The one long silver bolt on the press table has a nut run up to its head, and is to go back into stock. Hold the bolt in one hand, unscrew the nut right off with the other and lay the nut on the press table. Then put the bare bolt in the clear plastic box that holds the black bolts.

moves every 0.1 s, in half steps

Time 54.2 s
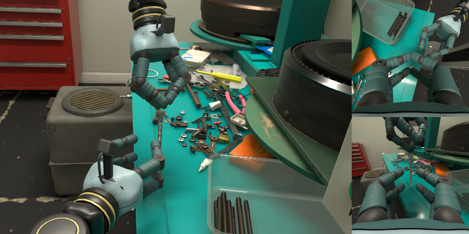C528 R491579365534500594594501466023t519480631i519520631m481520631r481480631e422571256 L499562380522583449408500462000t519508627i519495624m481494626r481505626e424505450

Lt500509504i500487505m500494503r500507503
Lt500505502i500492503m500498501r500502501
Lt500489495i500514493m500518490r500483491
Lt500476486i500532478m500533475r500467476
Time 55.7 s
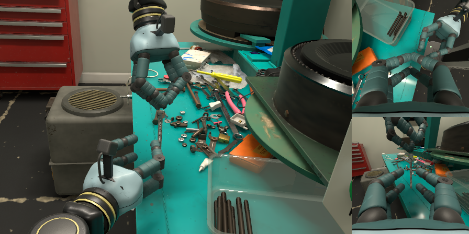C528 R491579365534500594594501466023t519480631i519520631m481520631r481480631e422571256 L499562380522583449408500462000t519506626i519497623m481495626r481505626e424505450

Lt500483489i500524482m500530474r500470474
Lt500489493i500517489m500523482r500477482
Lt500494497i500509495m500516489r500485489
Lt500500501i500500501m500507496r500493496
Lt500506503i500491504m500499501r500502501
Lt500509504i500486505m500494503r500506503
Lt500507503i500490504m500496502r500504502
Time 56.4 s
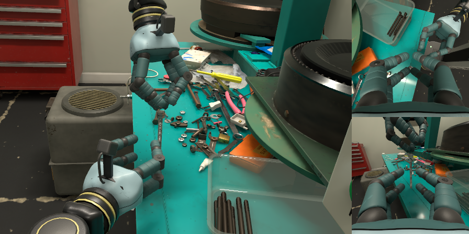C528 R491579365534500594594501466023t519480631i519520631m481520631r481480631e422571256 L499562380522583449408500462010t519513629i519488627m481492628r481509627e424505450

Lt500491495i500512493m500514491r500486491
Lt500477486i500532479m500531476r500469477
Lt500474483i500535474m500533471r500467472
Lt500483490i500524483m500529476r500471477
Lt500489494i500516490m500522484r500479484
Lt500495498i500508496m500514491r500486491
Lt500501501i500499501m500506497r500494497
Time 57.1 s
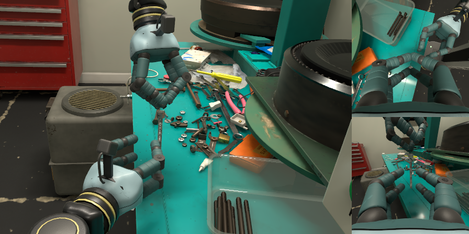C528 R491579365534500594594501466023t519480631i519520631m481520631r481480631e422571256 L499562380522583449408500462000t519507626i519496623m481495625r481505625e424505450

Lt500507504i500491505m500498502r500502502
Lt500509504i500487506m500494504r500507504
hold
Lt500491496i500511494m500515492r500486493
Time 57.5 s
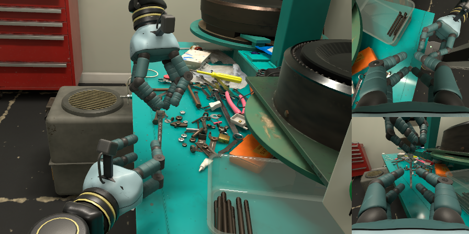C528 R491579365534500594594501466023t519480631i519520631m481520631r481480631e422571256 L499562380522583449408500462014t519515630i519485629m481490629r481510628e424505450

Lt500477487i500531480m500531477r500468478
Lt500473483i500536473m500536470r500464471
Lt500482488i500525480m500531473r500468473
Lt500488493i500517488m500525482r500475482
Lt500494497i500509495m500517489r500483489
Lt500501500i500501500m500508495r500492495
Lt500507503i500492504m500499500r500501500
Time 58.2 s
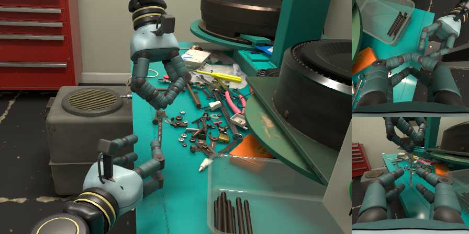C528 R491579365534500594594501466023t519480631i519520631m481520631r481480631e422571256 L499562380522583449408500462000t519507626i519496624m481495626r481505626e424505450

Lt500510504i500487505m500494503r500506503
Lt500508504
Lt500492497i500509496m500511494r500489494
Lt500477488i500529482m500529479r500471479
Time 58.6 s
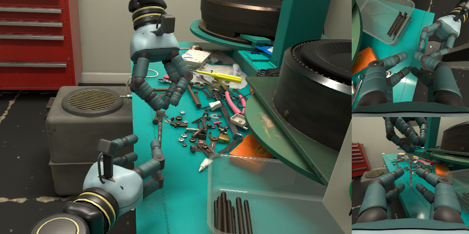C528 R491579365534500594594501466023t519480631i519520631m481520631r481480631e422571256 L499562380522583449408500462003t519510628i519491626m481494627r481506627e424505450

Lt500472482i500536473m500535470r500465470
Lt500482487i500526479m500531473r500469473
Lt500487492i500519487m500525481r500475481
Lt500493496i500510494m500517488r500483488
Lt500499500i500502499m500509495r500491495
Lt500505503i500493503m500501500r500499500
Lt500510505i500486506m500494504r500506504
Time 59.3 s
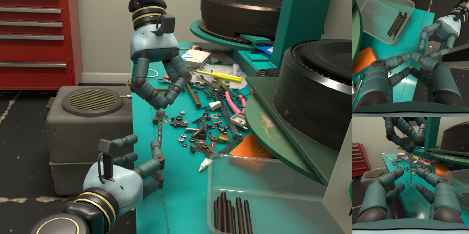C528 R491579365534500594594501466023t519480631i519520631m481520631r481480631e422571256 L499562380522583449408500462000t519509628i519493625m481494627r481506627e424505450

Li500488505m500494503r500506503
Lt500494497i500508497m500511494r500489494
Lt500478488i500529482m500529479r500471479
Lt500472482i500537473m500535470r500465470
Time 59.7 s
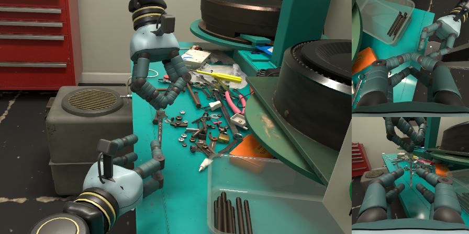C528 R491579365534500594594501466023t519480631i519520631m481520631r481480631e422571256 L499562380522583449408500462000t519506626i519496624m481495626r481505626e424505450

Lt500481487i500526479m500531473r500469473
Lt500487492i500518487m500525481r500475481
Lt500493496i500511493m500517488r500483488
Lt500499500i500502499m500509495r500491495
Lt500505502i500493503m500501500r500499500
Lt500510504i500486505m500494503r500506503
Li500488505r500506503
Lt500494498i500508497m500511494r500489494
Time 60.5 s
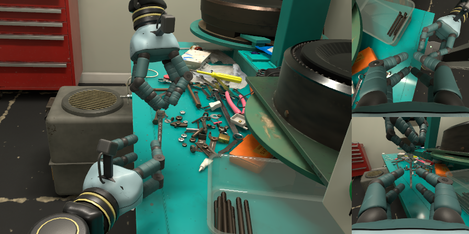C528 R491579365534500594594501466023t519480631i519520631m481520631r481480631e422571256 L499562380522583449408500462012t519515630i519486627m481491628r481509628e424505450

Lt500478488i500529482m500528479r500472479
Lt500472483i500537473m500535471r500465471
Lt500483489i500525482m500530476r500470476
Lt500489494i500516490m500522484r500478484
Lt500495498i500507496m500514491r500486491
Lt500501501i500499501m500506497r500494497
Lt500507503i500490504m500497502r500503502
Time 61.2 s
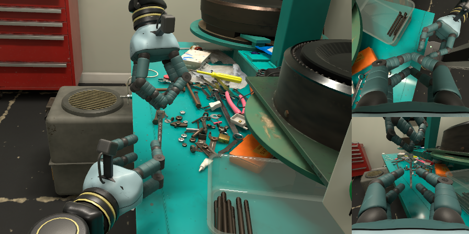C528 R491579365534500594594501466023t519480631i519520631m481520631r481480631e422571256 L499562380522583449408500462000t519507626i519496624m481495626r481505626e424505450

Lt500509504i500487506m500494504r500506504
Lt500505502i500492504m500496502r500504502
Lt500489495i500514493m500516491r500484491
Lt500476486i500533478m500532476r500468476
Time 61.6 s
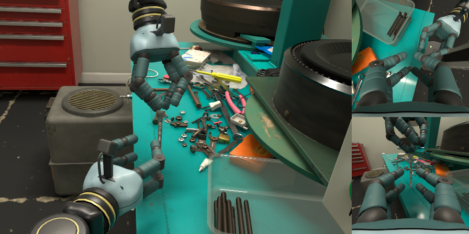C528 R491579365534500594594501466023t519480631i519520631m481520631r481480631e422571256 L499562380522583449408500462012t519514630i519486628m481491628r481510628e424505450

Lt500475484i500535473m500534471r500466471
Lt500484490i500524483m500528477r500471477
Lt500490494i500515490m500521485r500479485
Lt500496498i500507496m500513492r500487492
Lt500502502i500498501m500504498r500496498
Lt500508504i500489505m500495503r500505503
Lt500509504i500488505m500494503r500506503
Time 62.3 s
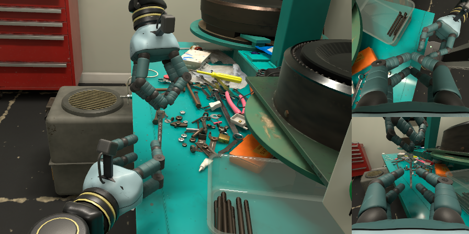C528 R491579365534500594594501466023t519480631i519520631m481520631r481480631e422571256 L499562380522583449408500462000t519509628i519493625m481494627r481507627e424505450

Lt500503502i500495503m500498501r500501501
Lt500487494i500517491m500518489r500482489
Lt500475485i500534477m500533474r500466474
Lt500475484i500534474m500533472r500467472
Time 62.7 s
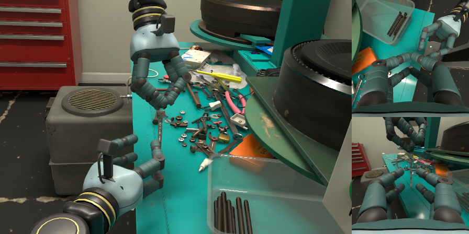C528 R491579365534500594594501466023t519480631i519520631m481520631r481480631e422571256 L499562380522583449408500462000t519506627i519496624m481495626r481505626e424505450

Lt500485490i500522484m500527479r500473479
Lt500491495i500514492m500519487r500481487
Lt500497498i500506497m500511493r500489493
Lt500503502i500497502m500502499r500498499
Lt500509504i500488505m500494503r500506503
Lm500494503r500506503
Lt500499499i500501500m500504498r500496498
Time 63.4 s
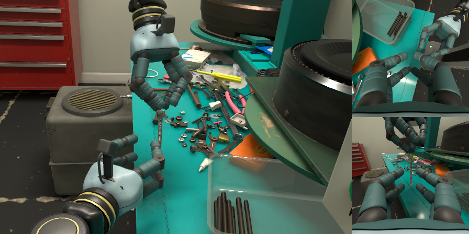C528 R491579365534500594594501466023t519480631i519520631m481520631r481480631e422571256 L499562380522583449408500462011t519514630i519487628m481490628r481510628e424505450

Lt500483491i500523487m500523485r500477485
Lt500473483i500537473m500536470r500464470
Lt500479486i500530477m500532473r500468473
Lt500486492i500520486m500525481r500475481
Lt500492496i500512492m500517488r500482488
Lt500498500i500504498m500509495r500491495
Lt500504502i500495502m500500501r500499500
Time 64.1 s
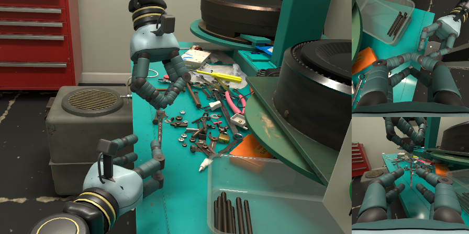C528 R491579365534500594594501466023t519480631i519520631m481520631r481480631e422571256 L499562380522583449408500462000t519507627i519496625m481495626r481505626e424505450

Lt500509504i500488505m500494504r500507504
Lm500494503r500506503
Lt500497499i500503499m500506497r500494497
Lt500482490i500525485m500525483r500475483
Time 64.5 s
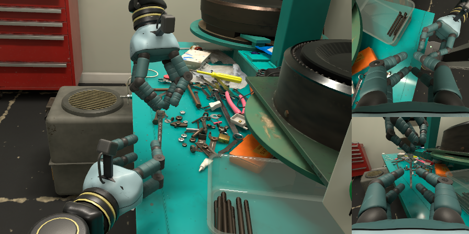C528 R491579365534500594594501466023t519480631i519520631m481520631r481480631e422571256 L499562380522583449408500462005t519511629i519489628m481493627r481507627e424505450

Lt500473482i500537472m500536469r500463469
Lt500480487i500528478m500531474r500469474
Lt500488493i500519488m500524483r500476483
Lt500494497i500511494m500516490r500484490
Lt500500501i500502499m500508496r500492496
Lt500506503i500493503m500499501r500501501
Lt500509504i500488505m500494503r500506503
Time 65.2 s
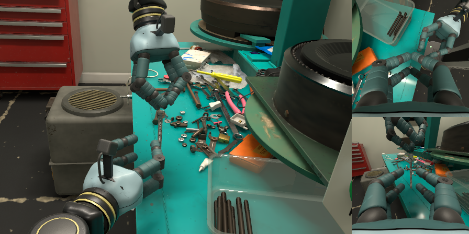C528 R491579365534500594594501466023t519480631i519520631m481520631r481480631e422571256 L499562380522583449408500462000t519508628i519494625m481494627r481506626e424505450

hold
Lt500494497i500508496m500510494r500491494
Lt500479488i500528482m500527480r500473480
Lt500473482i500537472m500535470r500465470
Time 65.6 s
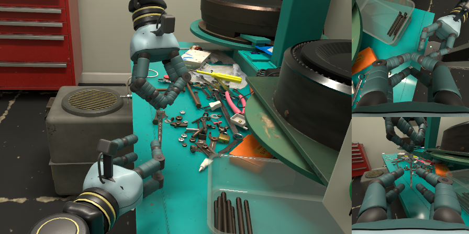C528 R491579365534500594594501466023t519480631i519520631m481520631r481480631e422571256 L499562380522583449408500462000t519506626i519496624m481495625r481505625e424505450

Lt500481487i500527479m500531474r500469474
Lt500487493i500519487m500525482r500475482
Lt500493496i500511493m500517489r500483489
Lt500499500i500503498m500509495r500491495
Lt500505503i500494503m500500501r500500501
Lt500509505i500487506m500494504r500506504
Lt500508503i500488505m500494503
Lt500496498i500505498m500508496r500492496
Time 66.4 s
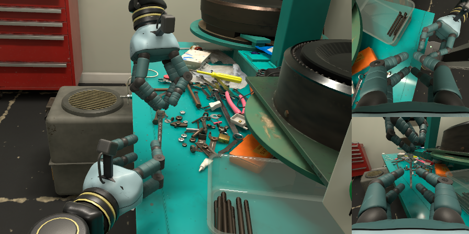C528 R491579365534500594594501466023t519480631i519520631m481520631r481480631e422571256 L499562380522583449408500462011t519514630i519487628m481491628r481509628e424505450

Lt500481489i500526484m500526482r500474482
Lt500473483i500537472m500536470r500464470
Lt500481488i500527480m500531475r500470475
Lt500488494i500517489m500523483r500477484
Lt500494497i500509495m500515490r500485490
Lt500501500i500501500m500507496r500493496
Lt500507503i500492504m500498501r500502501
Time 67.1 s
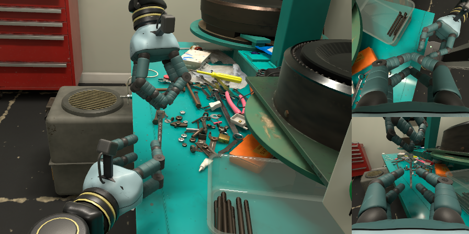C528 R491579365534500594594501466023t519480631i519520631m481520631r481480631e422571256 L499562380522583449408500462000t519507626i519495624m481495626r481505626e424505450

Lt500509504i500488505m500494503r500506503
Lt500506503i500491504m500496502r500504502
Lt500490495i500513493m500516491r500484491
Lt500476486i500531478m500532476r500468476
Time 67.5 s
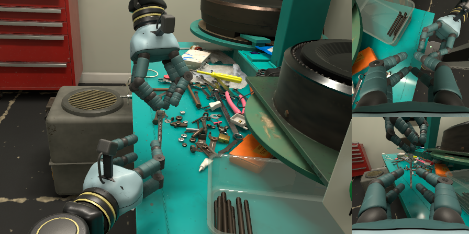C528 R491579365534500594594501466023t519480631i519520631m481520631r481480631e422571256 L499562380522583449408500462007t519512629i519489628m481493627r481507627e424505450

Lt500474484i500535474m500534472r500466472
Lt500484490i500523483m500529477r500472477
Lt500490495i500515491m500521485r500479486
Lt500496499i500506497m500513492r500487493
Lt500502502i500498502m500504498r500496498
Rt500503499i500496499m500496499r500504499 L498498496496500499500t500508504i500489505m500495503r500505503
R500494497t500508497i500487496m500487496r500513496 L498498496487502494500t500509504i500488505m500494503r500507503
